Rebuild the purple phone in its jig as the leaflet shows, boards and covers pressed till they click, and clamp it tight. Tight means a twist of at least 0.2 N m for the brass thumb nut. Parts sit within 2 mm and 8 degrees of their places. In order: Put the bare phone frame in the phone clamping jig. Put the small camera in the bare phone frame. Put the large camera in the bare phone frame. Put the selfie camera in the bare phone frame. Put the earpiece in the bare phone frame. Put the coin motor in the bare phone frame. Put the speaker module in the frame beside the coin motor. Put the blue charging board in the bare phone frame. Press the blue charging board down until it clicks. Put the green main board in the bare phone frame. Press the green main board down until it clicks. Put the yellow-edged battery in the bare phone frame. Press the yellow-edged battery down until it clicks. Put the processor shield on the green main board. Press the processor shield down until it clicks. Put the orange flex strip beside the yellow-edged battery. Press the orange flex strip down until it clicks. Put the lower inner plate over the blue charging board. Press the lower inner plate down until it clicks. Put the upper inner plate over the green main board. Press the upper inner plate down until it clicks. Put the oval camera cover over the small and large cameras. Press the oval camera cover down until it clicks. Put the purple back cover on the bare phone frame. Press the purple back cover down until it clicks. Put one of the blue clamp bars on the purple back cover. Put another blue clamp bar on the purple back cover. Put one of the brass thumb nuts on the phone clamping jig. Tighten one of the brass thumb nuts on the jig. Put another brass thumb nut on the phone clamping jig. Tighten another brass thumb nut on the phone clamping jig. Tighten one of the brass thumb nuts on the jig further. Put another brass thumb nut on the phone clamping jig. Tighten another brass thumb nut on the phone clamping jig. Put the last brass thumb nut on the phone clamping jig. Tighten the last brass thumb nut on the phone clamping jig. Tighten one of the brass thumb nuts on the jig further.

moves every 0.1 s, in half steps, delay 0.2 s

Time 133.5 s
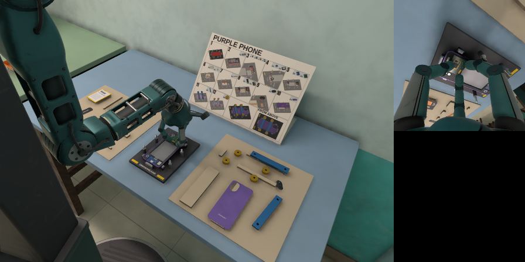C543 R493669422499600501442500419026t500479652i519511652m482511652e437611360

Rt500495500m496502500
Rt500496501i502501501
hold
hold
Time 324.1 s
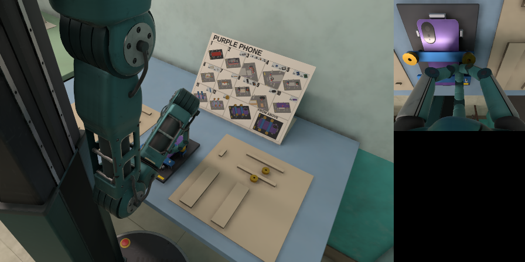C543 R491664410500600500543500410000t500492652i506503652m493504652e468629342

R543504525
R546502507
R543498493i497498498
R539500473
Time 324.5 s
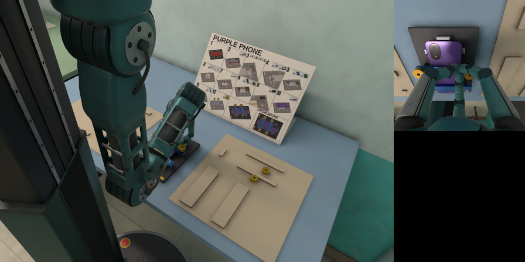C543 R498665417499600500543500410000t500492652i506504652m493504652e472629349

R526504459
R514504452
R499504452i496498498
R483502456
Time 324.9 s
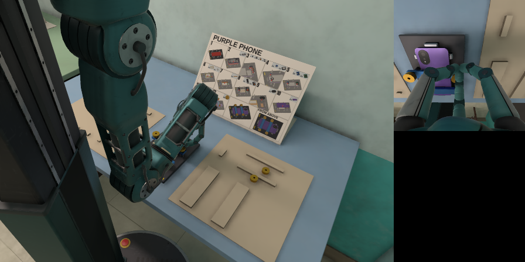C543 R505664412500600500543501410000t500491652i507504652m494503651e472629348

R473500463m502499499
R460502478t500498500i501500500m499501501
R454502495
R455502512t500497501
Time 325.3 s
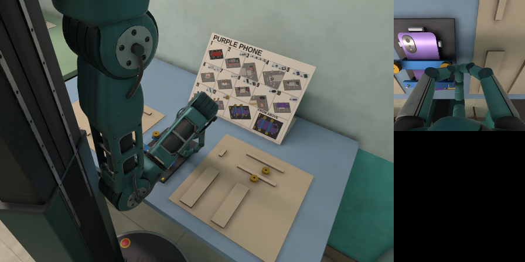C543 R502664404500600500542500409000t500493651i507504652m493504651e466629342

R462502525t500497501
R471502536t500499501i499499500m501499500
R483500539i498499500m502499500
R502498544t500501499i498499498m504498497
